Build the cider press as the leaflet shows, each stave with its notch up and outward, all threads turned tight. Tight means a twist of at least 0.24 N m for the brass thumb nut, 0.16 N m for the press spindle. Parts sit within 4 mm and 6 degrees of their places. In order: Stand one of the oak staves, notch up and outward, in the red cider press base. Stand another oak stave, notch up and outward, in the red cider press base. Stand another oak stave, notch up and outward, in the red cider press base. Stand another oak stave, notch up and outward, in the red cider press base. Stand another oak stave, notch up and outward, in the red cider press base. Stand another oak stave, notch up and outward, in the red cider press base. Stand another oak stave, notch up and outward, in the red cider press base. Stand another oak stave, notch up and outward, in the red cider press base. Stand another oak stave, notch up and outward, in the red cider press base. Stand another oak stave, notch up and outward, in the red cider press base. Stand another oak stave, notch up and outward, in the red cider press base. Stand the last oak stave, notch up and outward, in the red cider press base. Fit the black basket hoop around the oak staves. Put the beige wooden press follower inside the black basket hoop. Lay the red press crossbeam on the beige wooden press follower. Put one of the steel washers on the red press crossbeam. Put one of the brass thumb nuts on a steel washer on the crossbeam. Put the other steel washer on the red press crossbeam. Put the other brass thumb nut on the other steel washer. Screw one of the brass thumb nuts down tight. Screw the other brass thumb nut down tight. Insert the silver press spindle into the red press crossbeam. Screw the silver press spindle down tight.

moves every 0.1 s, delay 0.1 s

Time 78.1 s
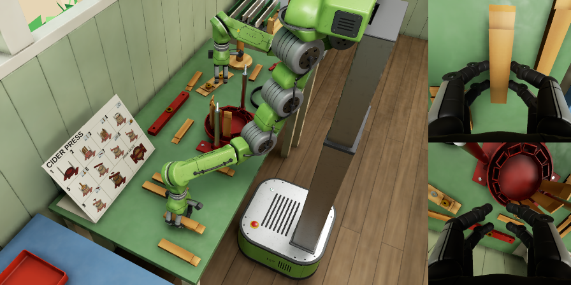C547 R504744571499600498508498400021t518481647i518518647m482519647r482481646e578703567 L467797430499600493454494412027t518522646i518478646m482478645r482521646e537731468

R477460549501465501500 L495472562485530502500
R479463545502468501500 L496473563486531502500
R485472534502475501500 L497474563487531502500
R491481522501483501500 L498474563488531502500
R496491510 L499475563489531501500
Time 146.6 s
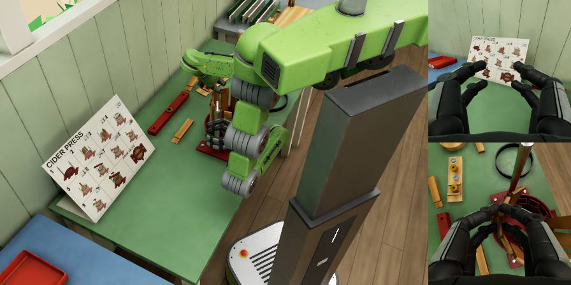C547 R502754565540581544574500433000t518494646i518507646m482510646r482489646e548688509 L493752492400499505505500600042t518529646i518471646m482471646r482529646e518734424

hold
R501502499 L502491499t500497500i500502500m500502500r500498500
R501505499 L502480499t500492500i500508500m500507500r500493500
R501508500 L502464500t500497500i500502500m500501500r500499500
R502511500 L501452500t500496499i500507499m500506499r500494499
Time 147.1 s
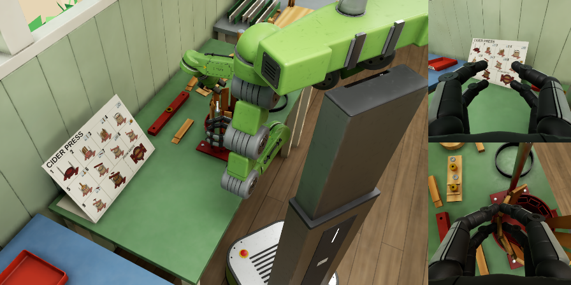C547 R502755565540581544574500433000t518494646i518507646m482510646r482489646e548688509 L493746492400500505505501600034t518524647i518475646m482474646r482526646e518734423

R502508499 L501446499t500498500i500501500m500501500r500499500
R502504499t500502499 L502446499t500496501i500504501m500504501r500497501
Rt500499500i500500499m500499499r500501499 L502458499t500496501i500503501m500503501r500497501
R502497500t500492500i500507500m500504500r500496500 L502473499i500504500m500504500
R502491500t500489501i500511501m500508501r500493501 L502486500i500501500m500501500r500498500
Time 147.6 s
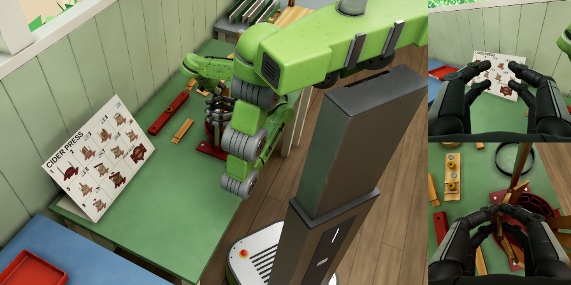C547 R502759565540581544574500433000t518493646i518507646m482510646r482489646e547689510 L493721491400500505505500600025t518520647i518479647m482478647r482522647e517733423

R501483500t500496500i500505501m500502500r500499500 Lt500495498i500506498m500506498r500495498
R501472499t500495500i500507500m500505500r500496500 Lt500499500i500502500m500502500r500497500
R502463499t500491500i500509500m500509500r500491500 Li500501500
R502465499t500485500i500515500m500515500r500485500
R502475499 Lt500501500
